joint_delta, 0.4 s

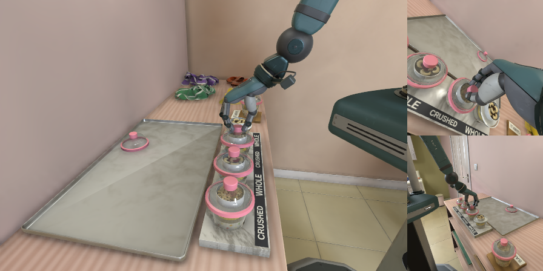R joints -57 17 142 -16 0, 272 352 121, 0 0 -100, 54 84 0, 19, tips 16 29 124, 21 61 125, 4 64 126. Torso joints 699. Base. Camera -215 596 375, 85 -25 -46, -30 -95 -2

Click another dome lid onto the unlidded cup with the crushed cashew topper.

R500513498489500485t500502500i500499500m500499500
